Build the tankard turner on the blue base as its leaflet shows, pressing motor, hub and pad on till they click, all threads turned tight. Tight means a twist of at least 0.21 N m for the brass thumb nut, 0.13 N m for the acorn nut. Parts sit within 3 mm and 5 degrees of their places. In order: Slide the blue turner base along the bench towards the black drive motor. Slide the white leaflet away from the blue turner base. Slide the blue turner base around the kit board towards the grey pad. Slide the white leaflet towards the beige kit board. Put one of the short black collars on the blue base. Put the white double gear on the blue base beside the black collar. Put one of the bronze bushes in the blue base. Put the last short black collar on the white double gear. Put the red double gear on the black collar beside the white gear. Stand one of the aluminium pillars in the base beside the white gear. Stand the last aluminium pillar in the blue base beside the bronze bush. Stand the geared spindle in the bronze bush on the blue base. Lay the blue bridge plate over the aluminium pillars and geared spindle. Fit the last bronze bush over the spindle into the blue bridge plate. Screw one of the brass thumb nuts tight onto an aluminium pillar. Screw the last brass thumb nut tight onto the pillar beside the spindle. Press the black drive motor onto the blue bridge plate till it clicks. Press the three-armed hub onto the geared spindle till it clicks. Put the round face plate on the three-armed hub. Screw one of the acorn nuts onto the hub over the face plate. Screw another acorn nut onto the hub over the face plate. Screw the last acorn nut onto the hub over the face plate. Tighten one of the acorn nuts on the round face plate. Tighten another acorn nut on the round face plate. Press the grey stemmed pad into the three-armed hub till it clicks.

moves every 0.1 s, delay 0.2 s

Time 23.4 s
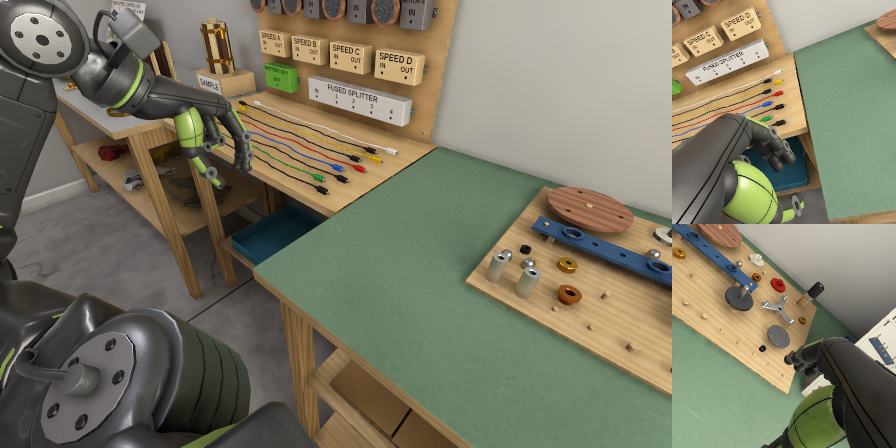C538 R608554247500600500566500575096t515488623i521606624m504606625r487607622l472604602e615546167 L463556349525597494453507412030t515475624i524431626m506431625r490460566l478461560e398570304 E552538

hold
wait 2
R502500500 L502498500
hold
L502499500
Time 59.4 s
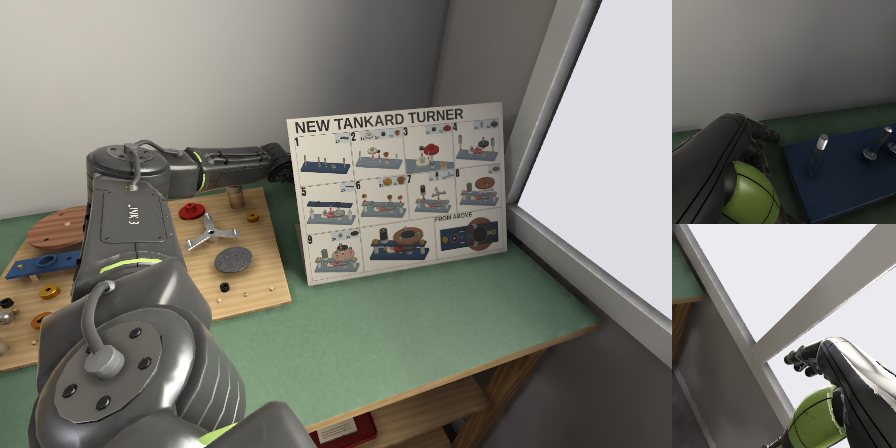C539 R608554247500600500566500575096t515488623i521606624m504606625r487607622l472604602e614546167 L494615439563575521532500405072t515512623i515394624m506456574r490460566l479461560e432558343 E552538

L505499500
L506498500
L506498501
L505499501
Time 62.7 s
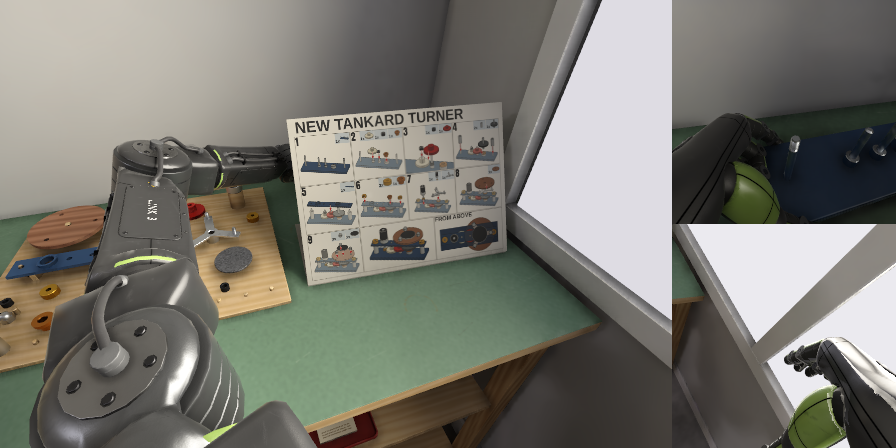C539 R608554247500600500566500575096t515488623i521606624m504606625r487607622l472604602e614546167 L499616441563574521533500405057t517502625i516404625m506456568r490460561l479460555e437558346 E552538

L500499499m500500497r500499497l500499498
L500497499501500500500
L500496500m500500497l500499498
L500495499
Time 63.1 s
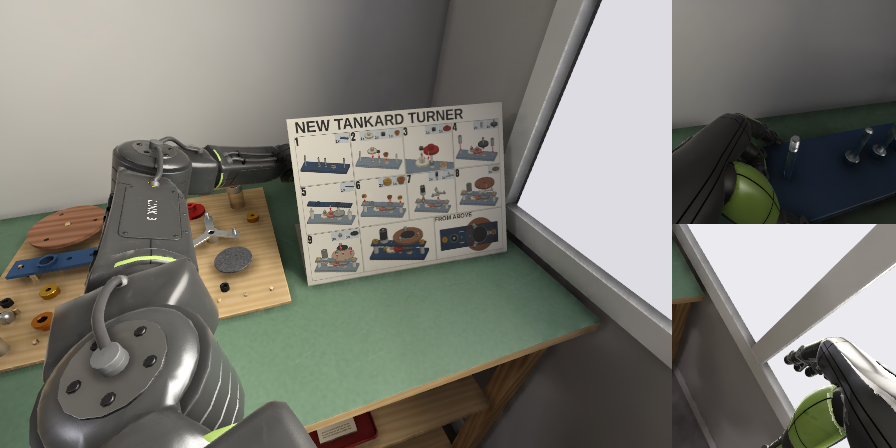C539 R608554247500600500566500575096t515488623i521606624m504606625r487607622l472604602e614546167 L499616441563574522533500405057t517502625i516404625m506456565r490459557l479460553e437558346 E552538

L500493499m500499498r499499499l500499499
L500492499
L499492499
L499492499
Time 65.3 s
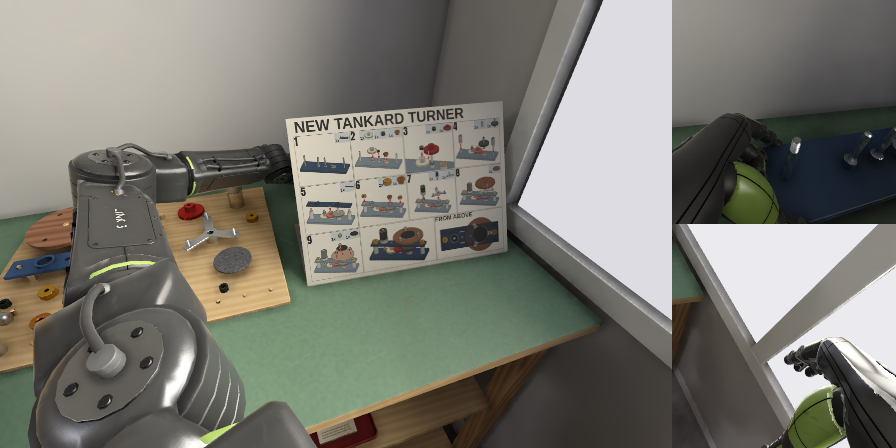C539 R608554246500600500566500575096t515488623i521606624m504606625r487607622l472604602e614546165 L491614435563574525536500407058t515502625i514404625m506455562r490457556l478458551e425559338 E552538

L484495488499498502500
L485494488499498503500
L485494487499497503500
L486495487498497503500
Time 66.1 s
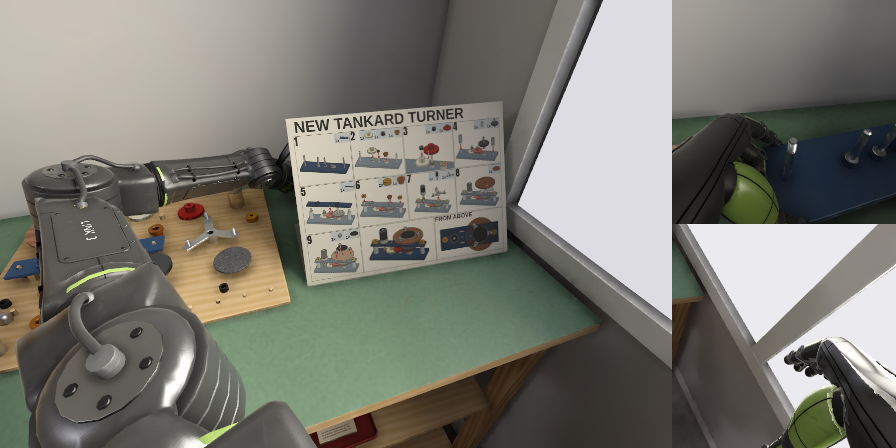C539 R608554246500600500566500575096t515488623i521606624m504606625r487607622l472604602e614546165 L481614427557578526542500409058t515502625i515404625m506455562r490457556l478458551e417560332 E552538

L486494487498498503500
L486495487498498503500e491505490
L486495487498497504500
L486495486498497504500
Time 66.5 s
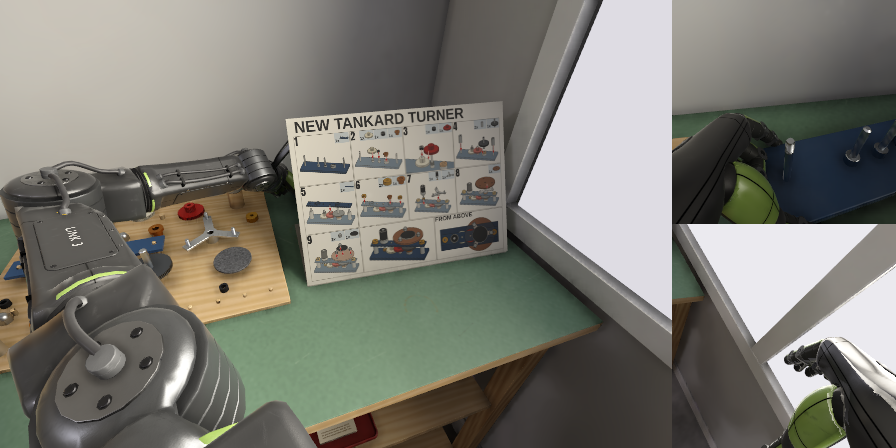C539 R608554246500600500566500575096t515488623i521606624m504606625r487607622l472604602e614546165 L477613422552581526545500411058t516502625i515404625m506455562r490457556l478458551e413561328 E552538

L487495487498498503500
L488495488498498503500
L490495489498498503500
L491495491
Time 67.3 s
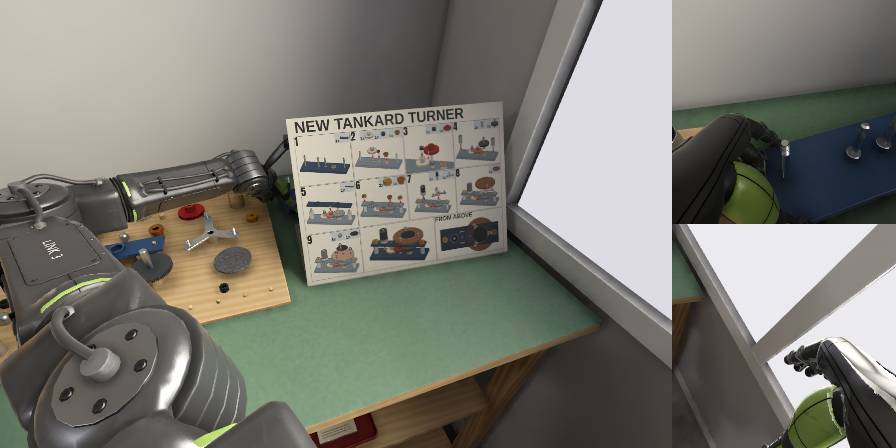C539 R608554246500600500566500575096t515488623i521606624m504606625r487607622l472604602e614546165 L471614416545585525549500413058t516502625i515404625m506455562r490457556l478458551e410562324 E552538

L496495502498501503500
L494494506497503506500
L493494509496505508500
L493494511496506509500
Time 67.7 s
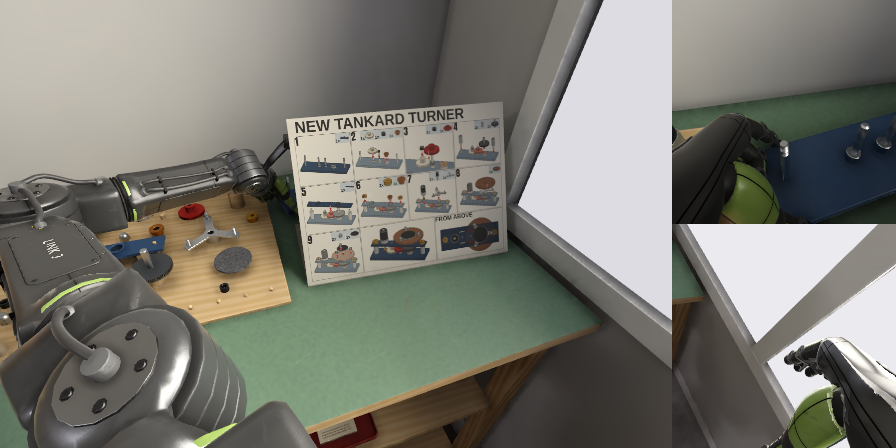C539 R608554247500600500566500575096t515488623i521606624m504606625r487607622l472604602e614546166 L470614417543587523547500412058t515502625i515404625m506455562r490457556l478458551e411562326 E552538

L493490512496506509500
L494490511497506509500
L495492511497506509500
L495494511497506509500
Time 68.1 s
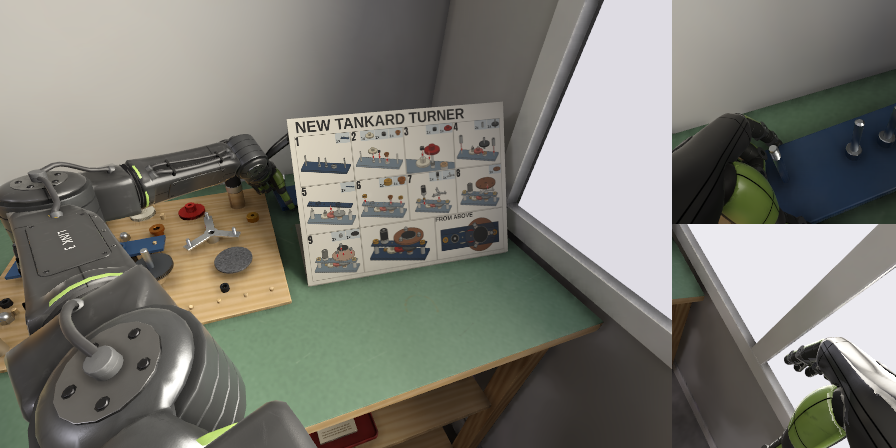C539 R608554247500600500566500575096t515488623i521606624m504606625r487607622l472604602e614546166 L467613423534593514539500408058t515502625i515404625m506455562r490457556l478458551e416560330 E552538

L495493512498506508500
L494493511499506506500
L494493511499506503500
L493494511500505501500
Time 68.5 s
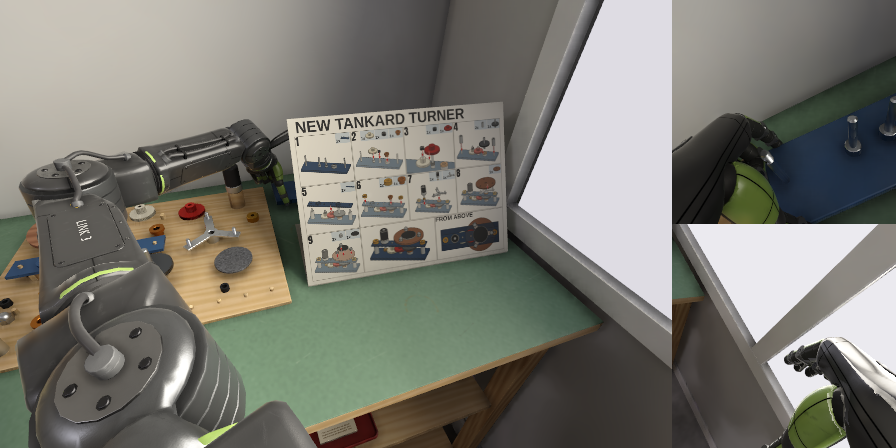C539 R608554247500600500566500575096t515488623i521606624m504606625r487607622l472604602e614546166 L465613428523597507529500404058t515502625i515404625m506455562r490457556l478458551e420559335 E552538

L493494511501505501500
L493494510501505500500
L493496509500505500500
L494498506500503500500
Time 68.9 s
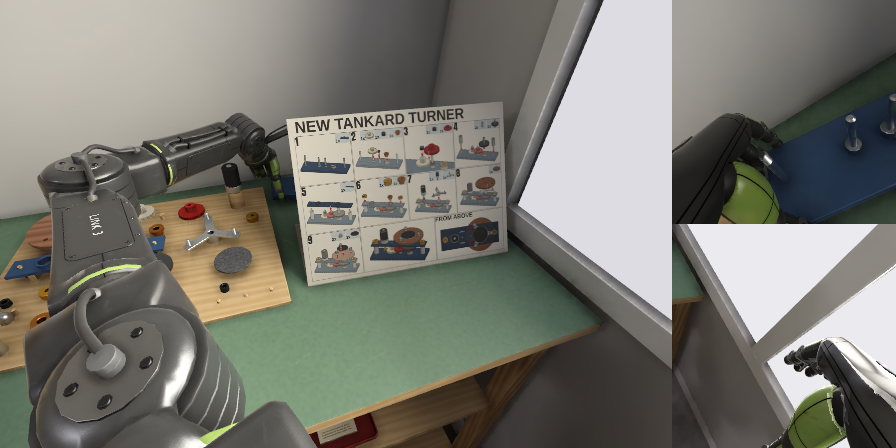C539 R608554246500600500566500575096t515488623i521606624m504606625r487607622l472604602e614546165 L462613433522597505520500402058t516502625i515404625m506455562r490457556l478458551e423558337 E552538

L495499502
L497499499501500500500
L497499498
L497499498
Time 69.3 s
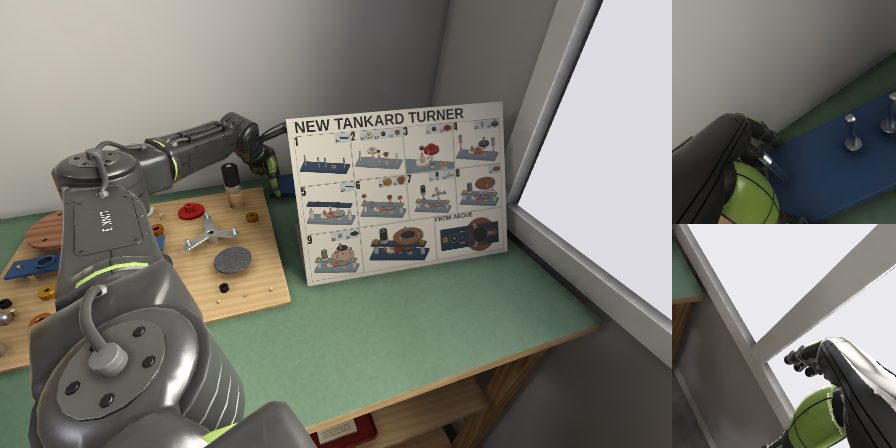C539 R608554246500600500566500575096t515488623i521606624m504606625r487607622l472604602e614546165 L461614436523597504516500401058t516502625i516404625m506455562r490457556l478458551e425558338 E552538

L498499498
hold
hold
L499495499500500500500
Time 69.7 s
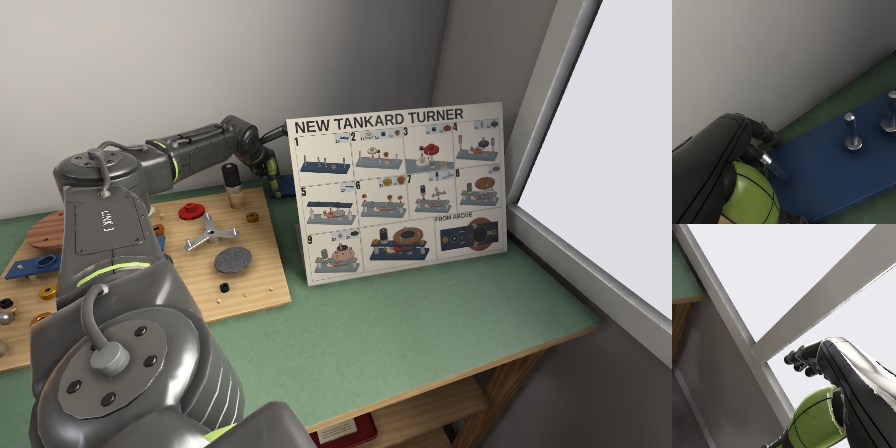C539 R608554247500600500566500575096t515488623i521606624m504606625r487607622l472604602e614546166 L461615436523597504515501401058t517502625i516404625m506455562r490457556l478458551e425558339 E552538

hold
hold
hold
L500494498
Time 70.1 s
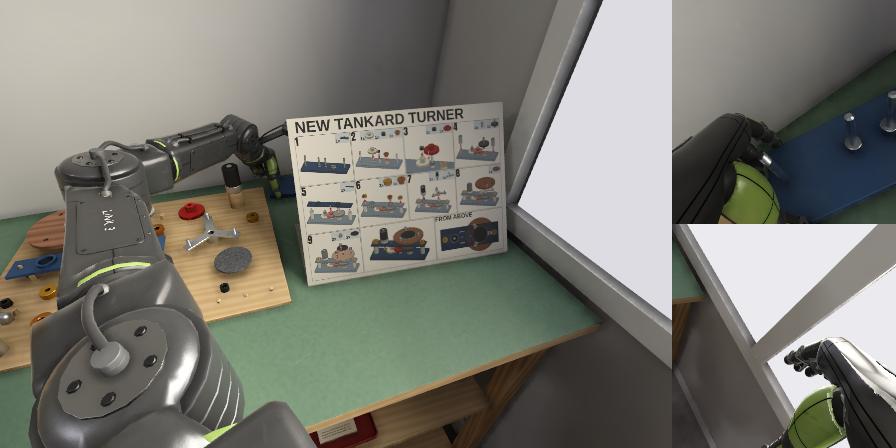C539 R608554247500600500566500575096t515488623i521606624m504606625r487607622l472604602e614546166 L461615436523597504514500401058t517502625i515405625m506455562r490457556l478458551e425558339 E552538

hold
hold
hold
hold
L500498498500500500500t501476501i501525501
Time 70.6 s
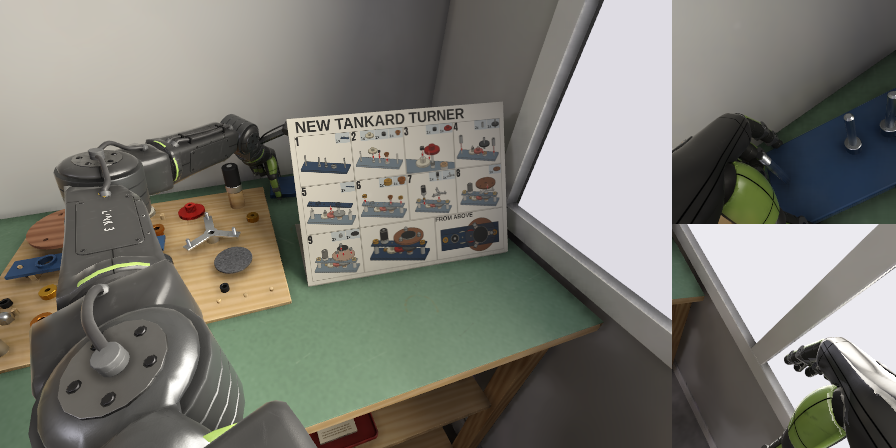C539 R608554247500600500566500575096t515488623i521606624m504606625r487607622l472604602e614546166 L461615436523597504515500401058t516502625i515404625m506455562r490457556l478458551e425558339 E552538

Lt501500500i500501500
Lt500502500i500498500
Lt500504500i500496500
Lt500505500i500494500m500501503r500501502l500501501
Lm500501507r500502506l500500503
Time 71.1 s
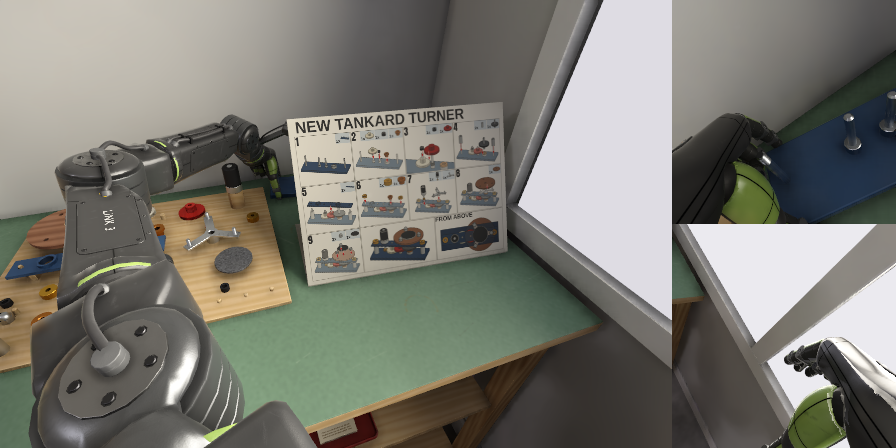C539 R608554247500600500566500575096t515488623i521606624m504606625r487607622l472604602e614546166 L461615437523597504515501401062t516505624i515402625m506455562r490457556l478458551e426558339 E552538

Lt499501500i500499500m500501509r500502506l500501503
Lt499500500m500501507r500502504l501502506
Lm500500505r500500504
Lr500500504l500500503
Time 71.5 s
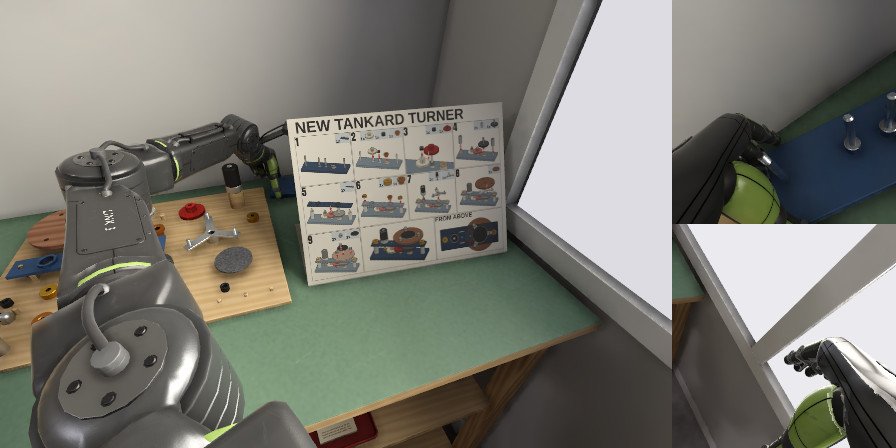C539 R608554247500600500566500575096t515488623i521606624m504606625r487607622l472604602e614546166 L461615437523597504515500401067t516509624i515398625m506457570r490460561l478459554e426558339 E552538

Ll500500502
Lm500500501r500500502
L499495499
L498489498500499501500l501500501
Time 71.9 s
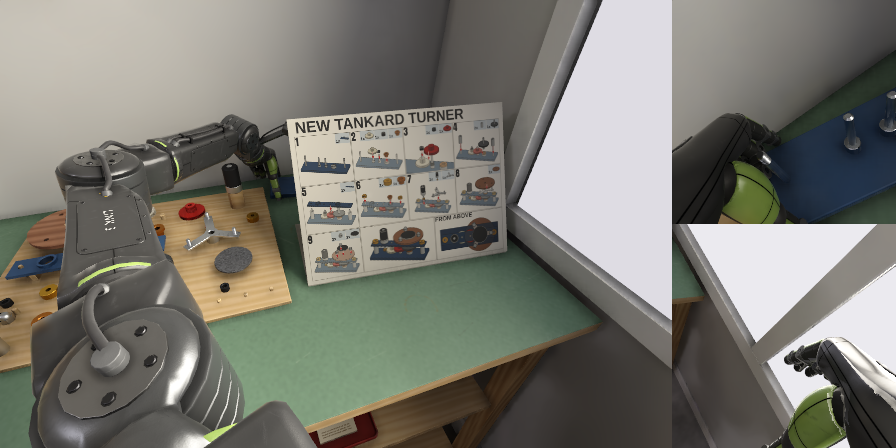C539 R608554247500600500566500575096t515488623i521606624m504606625r487607622l472604602e614546166 L461615437523597504515500401066t515508624i515398625m506457574r490460565l478460558e426558339 E552538

L498482498
L500477499
L501475499
L503474498500500501500
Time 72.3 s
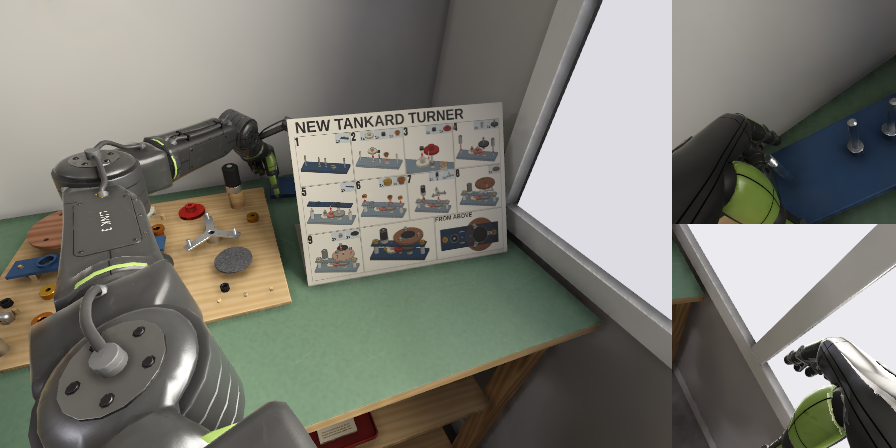C539 R608554247500600500566500575096t515488623i521606624m504606625r487607622l472604602e614546166 L461610436522597504516500401066t515508624i515398625m506457574r490460566l479461560e425558339 E552538

L508473498500501503500
L515473497500503505500
L519476497500504506500
L517481497501504505500
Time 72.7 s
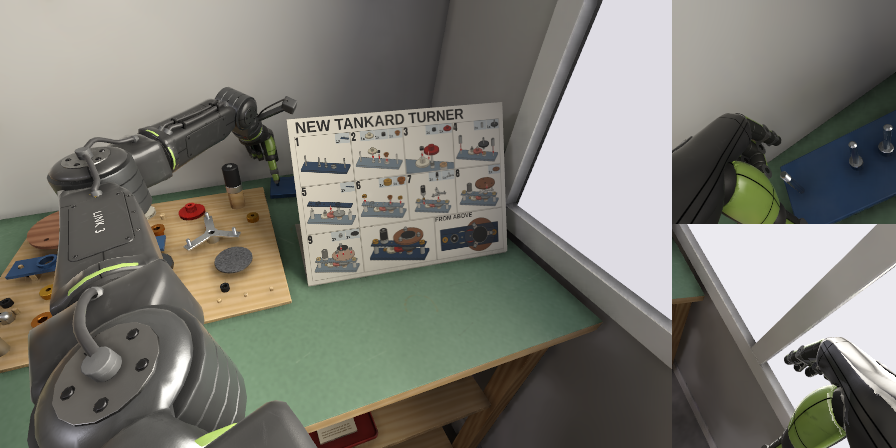C539 R608554247500600500566500575096t515488623i521606624m504606625r487607622l472604602e615546166 L463599436519598504515501401066t515508624i515398625m506457574r490460566l479461560e427557340 E552538

L512487498501503504500
hold
L501498499
hold
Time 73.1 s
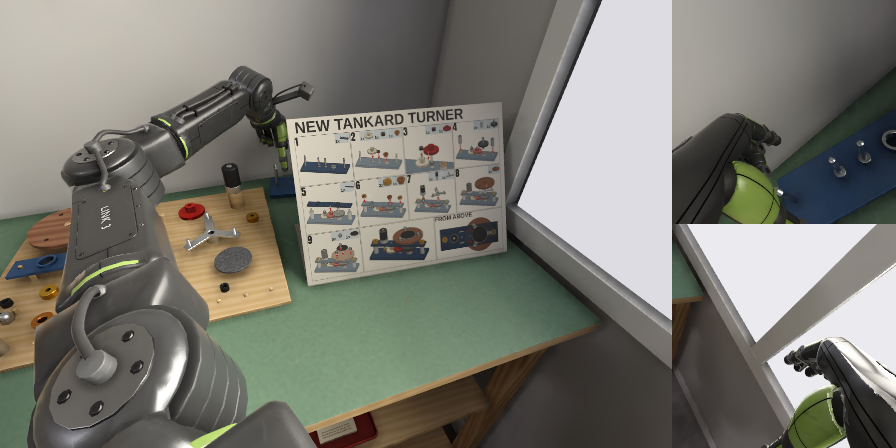C539 R608554247500600500566500575096t515488623i521606624m504606625r487607622l472604602e614546167 L469592436513599504510503400066t515508624i515398625m506457574r490460566l479461560e429556342 E552538

hold
hold
hold
L501499498
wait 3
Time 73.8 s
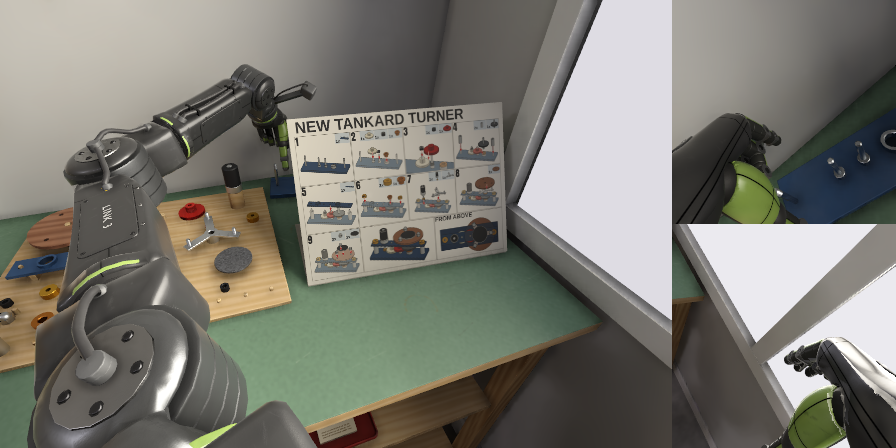C539 R608554247500600500566500575096t515488623i521606624m504606625r487607622l472604602e614546166 L469593435513599504510502400066t515508624i515398625m506457574r490460566l479461560e429556342 E552538

Lm500500501
Lt500501500i502499500m499499512r500501505l500501501
Lt500502500i504498500m498490532r499499525l501503513
Lt500503499i505497499m498462547r497473550l499491537
Lt500503499i504497499m498441538r497444550l495459547
Lm500455520r499442530l491439531
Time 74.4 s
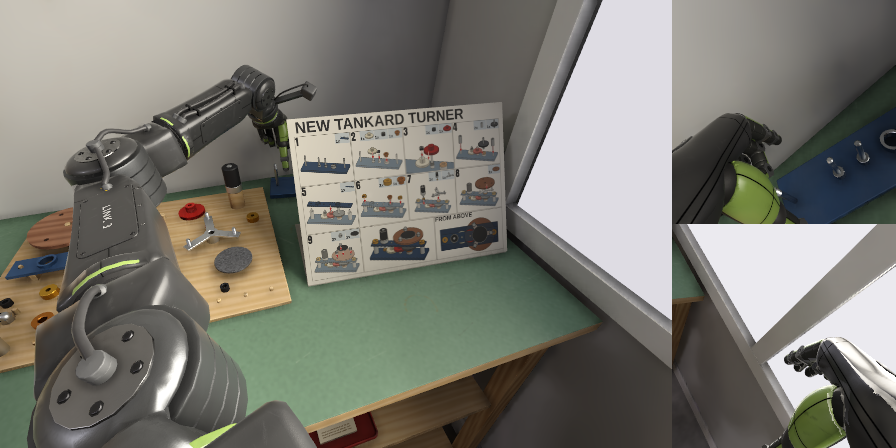C539 R608554247500600500566500575096t515488623i521606624m504606625r487607622l472604602e614546166 L469593435513599504510502400069t515509624i518397625m505453596r490462581l480464567e429556342 E552538

Lm500473502r500458507l494447508
Lm500488499r500480498l498472495
Lm500492499r500490498l501490496
Ll500494497
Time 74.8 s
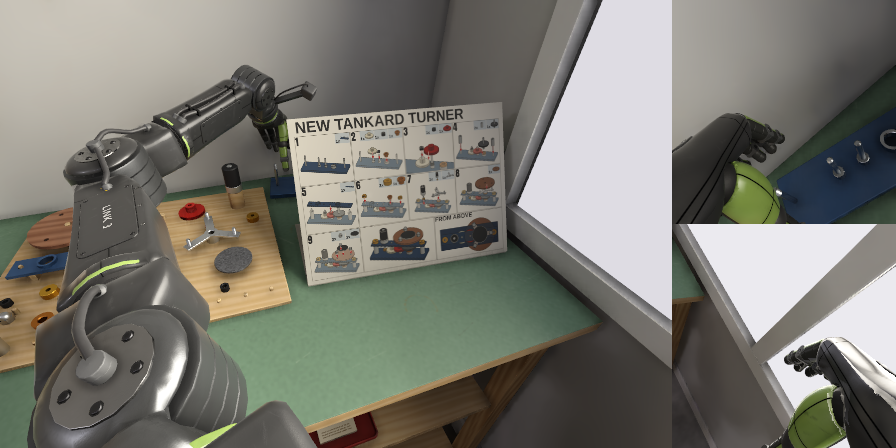C539 R608554247500600500566500575096t515488623i521606624m504606625r487607622l472604602e614546166 L469593435513599504510502400096t515512623i520398625m504400626r488400623l472404606e429556342 E552538

hold
hold
hold
hold
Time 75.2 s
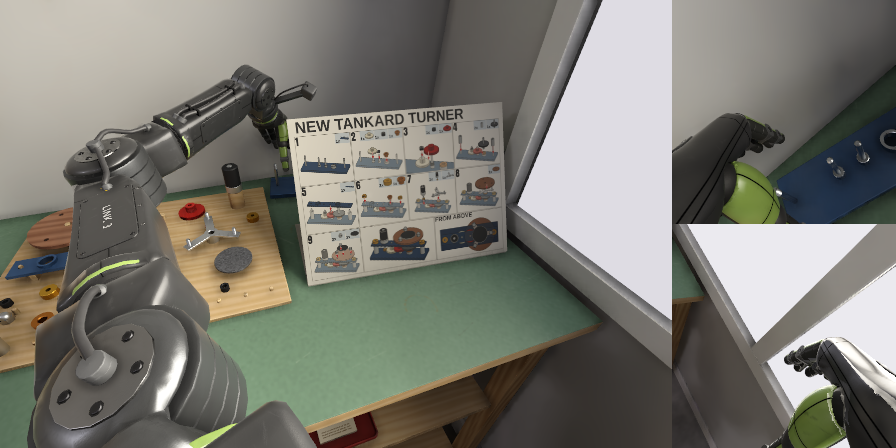C539 R608554247500600500566500575096t515488623i521606624m504606625r487607622l472604602e614546166 L469593435513599504510502400096t515512623i520398625m504394625r488393621l472396603e429556342 E552538

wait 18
L504506501
L510513503
L514519504
L515521505500500499500
L515521505
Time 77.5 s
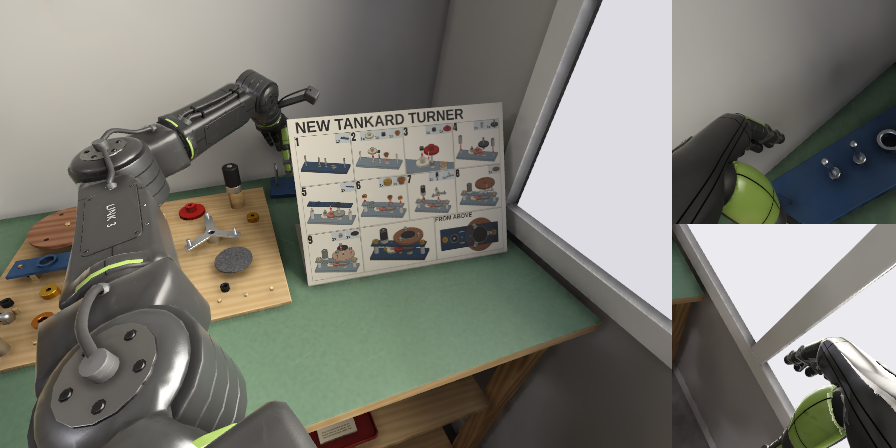C539 R608554247500600500566500575096t515488623i521606624m504606625r487607622l472604602e614546167 L472597437513599504509502400096t515512623i520398625m504394625r488393621l472396603e432556343 E552538

L515519504
L515515502
L514512501
L512509501
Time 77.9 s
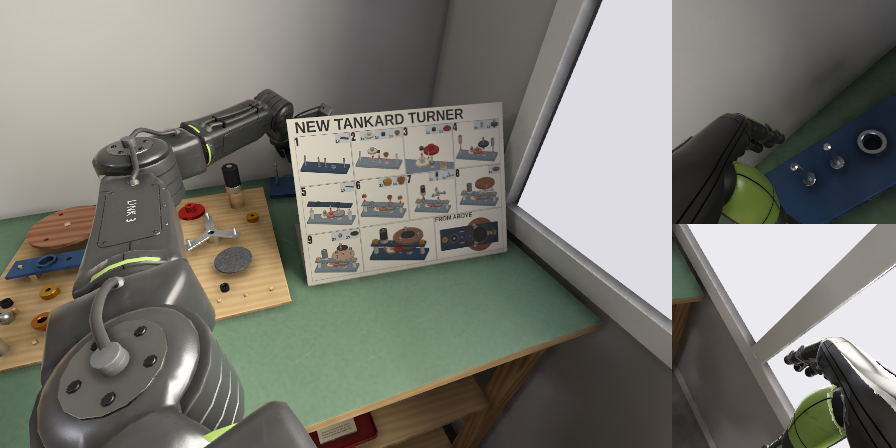C539 R608554247500600500566500575096t515488623i521606624m504606625r487607622l472604602e614546166 L478606439514599503509502400096t515512623i520398625m504394625r488393621l472396603e437557346 E552538

L510507500
L506503499
L501500499
hold
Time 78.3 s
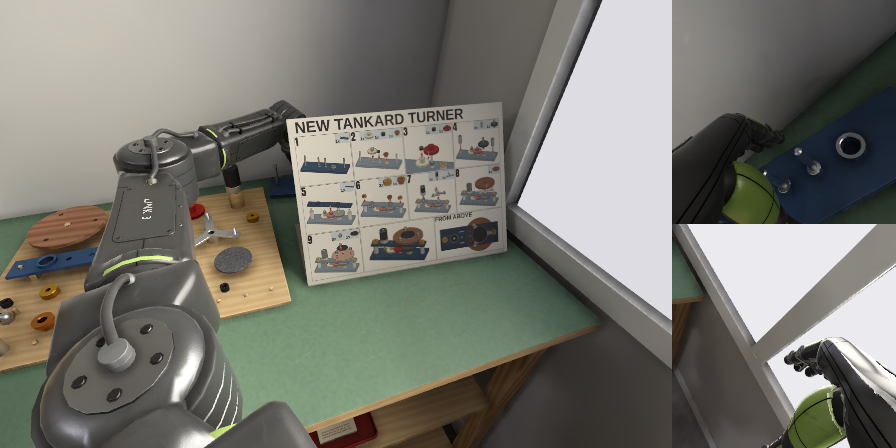C539 R608554247500600500566500575096t515488623i521606624m504606625r487607622l472604602e614546166 L483611440514599503510502400096t515512623i520398625m504394625r488393621l472396603e440558347 E552538

hold
hold
hold
L500498499
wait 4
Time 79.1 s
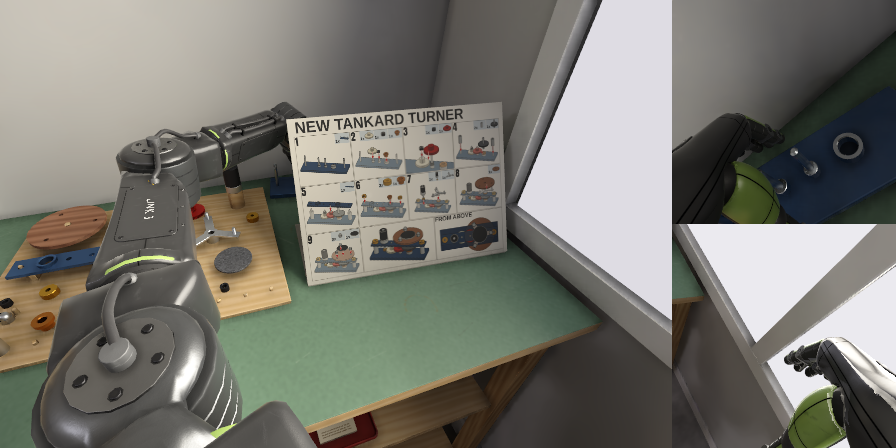C539 R608554247500600500566500575096t515488623i521606624m504606625r487607622l472604602e614546166 L483611440514599503510502400096t515512623i520398625m504394625r488393621l472396603e440558347 E552538

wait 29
L500498499
L502499499
L504500499501501500500
L505501500
L505501500
L505501500
Re500500499 L504501499e504497502
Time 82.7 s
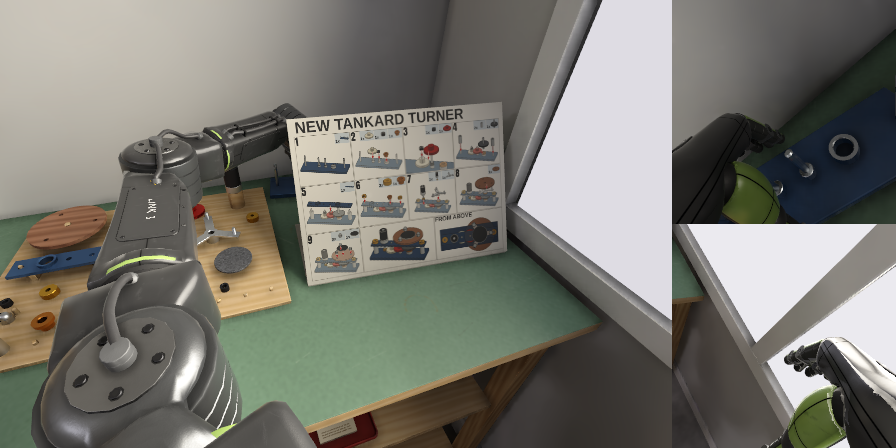C539 R608554247500600500566500575096t515488623i521606624m504606625r487607622l472604602e614546166 L485612440514599504509503400096t515512623i520398625m504394625r488393621l472396603e441558348 E552538

L504501499
L505500500
L505502500
L504502500
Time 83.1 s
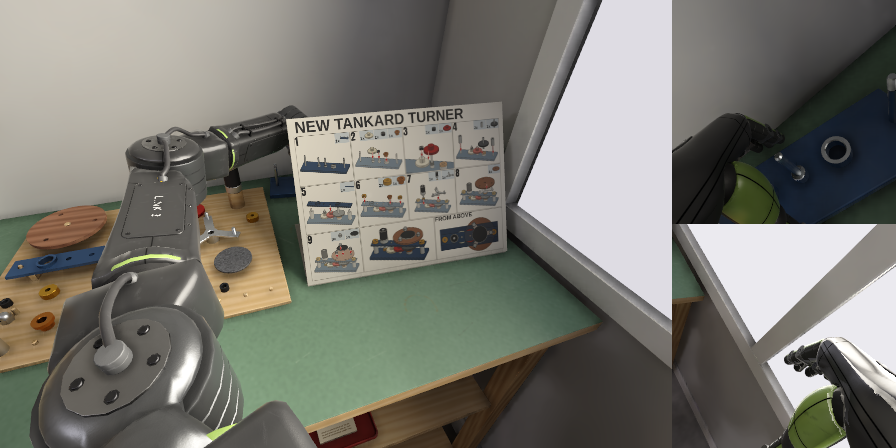C539 R608554247500600500566500575096t515488623i521606624m504606625r487607622l472604602e614546166 L487613441514599504509503400096t515512623i520398625m504394625r488393621l472396603e443557348 E552538

L504502499
L504502499
L502503499
L500504499
